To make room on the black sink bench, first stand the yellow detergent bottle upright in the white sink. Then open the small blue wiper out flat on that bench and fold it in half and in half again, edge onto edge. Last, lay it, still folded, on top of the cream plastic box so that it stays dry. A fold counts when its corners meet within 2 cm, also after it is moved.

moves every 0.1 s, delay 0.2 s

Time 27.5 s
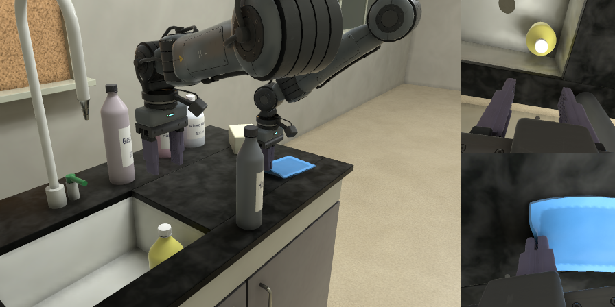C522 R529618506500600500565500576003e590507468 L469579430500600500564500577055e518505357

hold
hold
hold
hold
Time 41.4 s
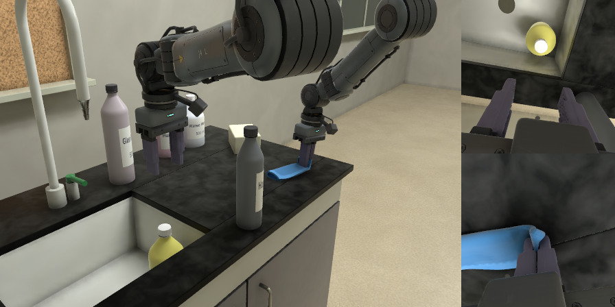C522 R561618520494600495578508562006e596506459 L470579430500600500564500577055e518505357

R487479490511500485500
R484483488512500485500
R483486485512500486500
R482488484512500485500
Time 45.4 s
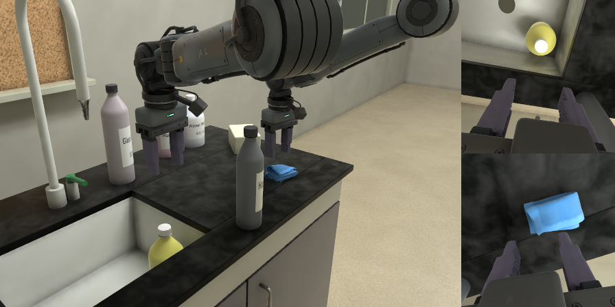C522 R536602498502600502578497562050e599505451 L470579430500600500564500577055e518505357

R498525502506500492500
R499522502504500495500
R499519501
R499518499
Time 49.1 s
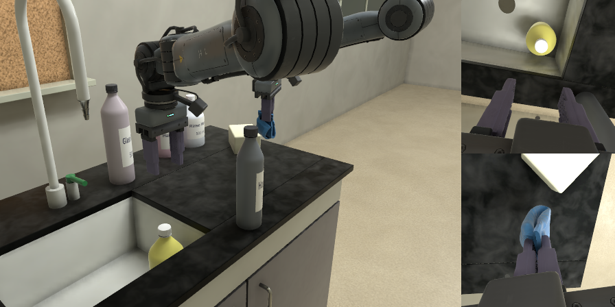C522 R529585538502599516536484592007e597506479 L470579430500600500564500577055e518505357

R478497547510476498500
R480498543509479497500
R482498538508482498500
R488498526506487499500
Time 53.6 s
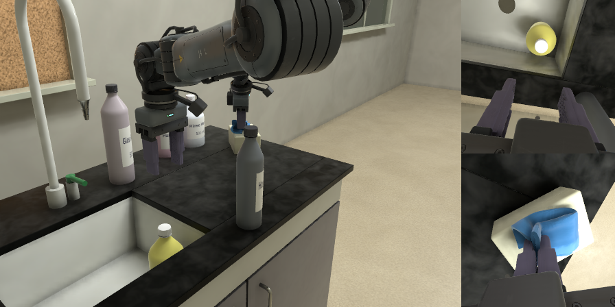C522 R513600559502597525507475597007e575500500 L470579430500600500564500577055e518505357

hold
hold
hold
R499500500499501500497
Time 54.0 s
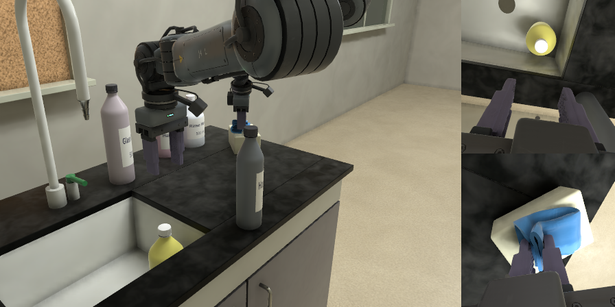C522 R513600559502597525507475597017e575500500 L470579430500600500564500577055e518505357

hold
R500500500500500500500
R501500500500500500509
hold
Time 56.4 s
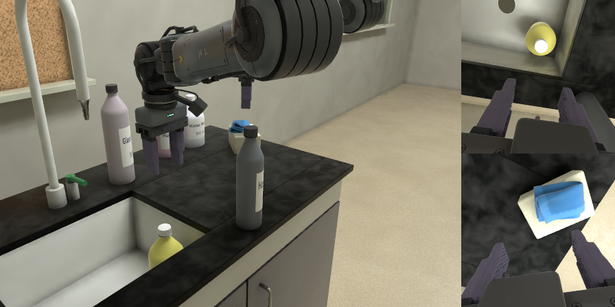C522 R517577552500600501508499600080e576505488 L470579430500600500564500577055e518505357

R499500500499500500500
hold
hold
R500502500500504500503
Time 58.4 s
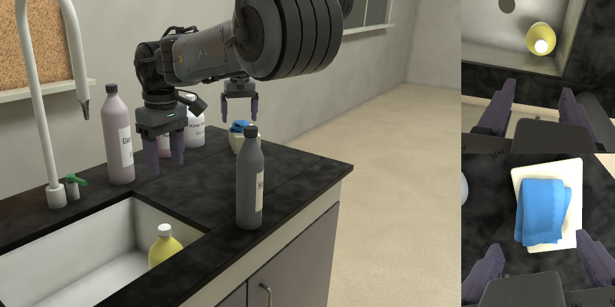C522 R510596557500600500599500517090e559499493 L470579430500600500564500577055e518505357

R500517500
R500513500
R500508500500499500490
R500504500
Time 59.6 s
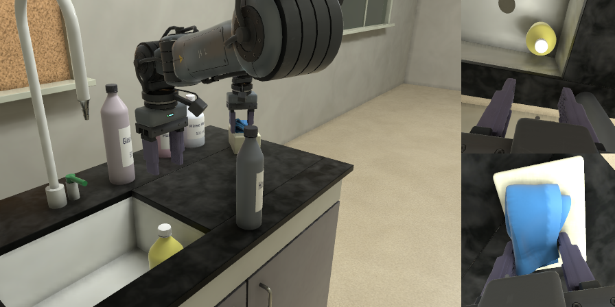C522 R513604558500600500599500516048e557497498 L470579430500600500564500577055e518505357

R501500500
hold
hold
R500500500
hold
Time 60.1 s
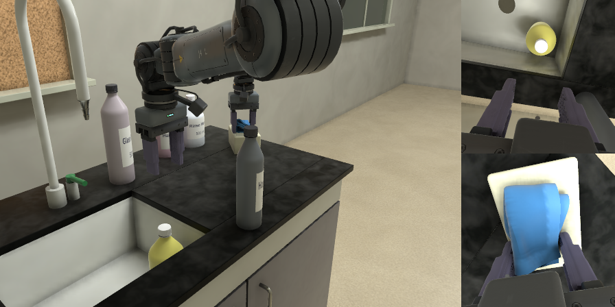C522 R514604558500600500599500516052e557497498 L470579430500600500564500577055e518505357

hold
hold
R500500500500500500512
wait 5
R500500500500500500516
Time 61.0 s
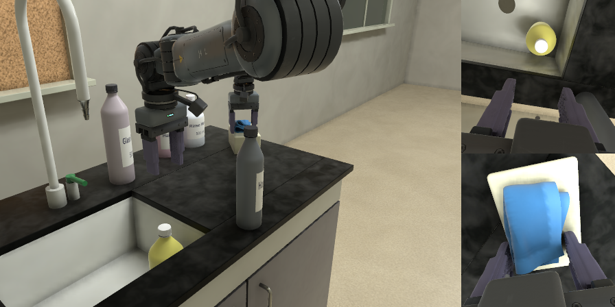C522 R514604558500600500599500516064e557497498 L470579430500600500564500577055e518505357

hold
hold
hold
R500498501
R500494501
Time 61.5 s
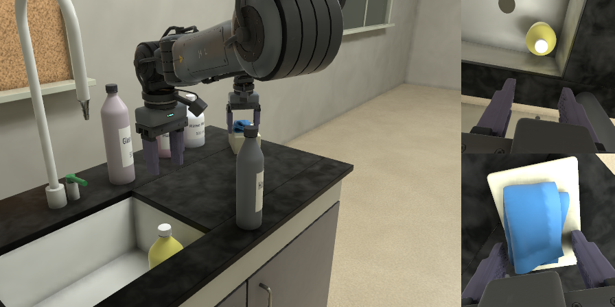C522 R514604558500600500599500516080e557497498 L470579430500600500564500577055e518505357

R501487500
R501479499
R501472498
R500466496
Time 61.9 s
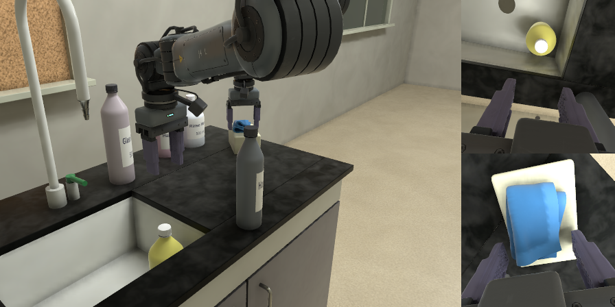C522 R514599558500600500599500516080e560500493 L470579430500600500564500577055e518505357

R501462493
R502462490
R502468491
R501478493
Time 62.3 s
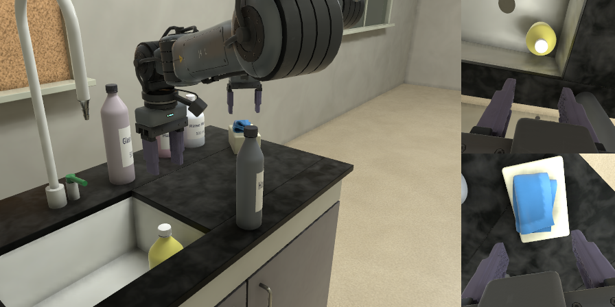C522 R515583555500600500599500516080e567504485 L470579430500600500564500577055e518505357

R500488497
R500496499
hold
hold
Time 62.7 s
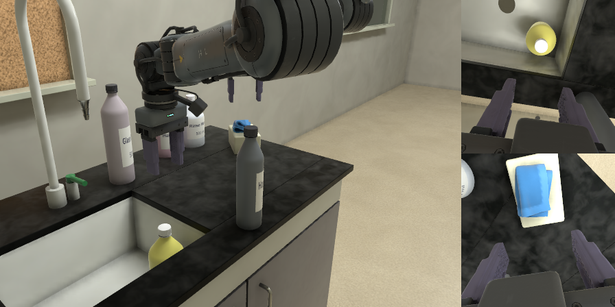C522 R515576553500600500599500516080e569505483 L470579430500600500564500577055e518505357

hold
hold
hold
hold
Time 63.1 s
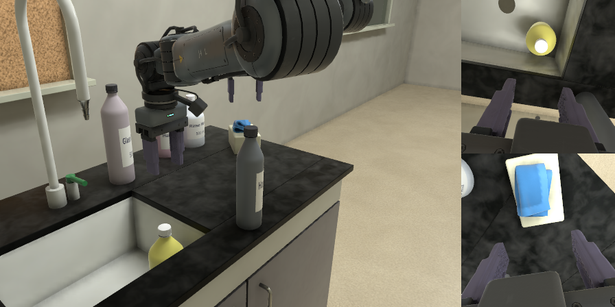C522 R515576553500600500599500516080e569505483 L470579430500600500564500577055e518505357

hold
hold
hold
hold
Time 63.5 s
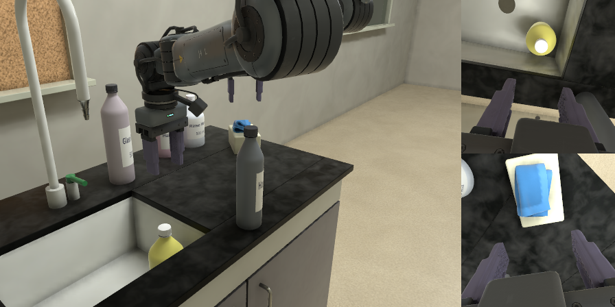C522 R515576553500600500599500516080e569505483 L470579430500600500564500577055e518505357

done
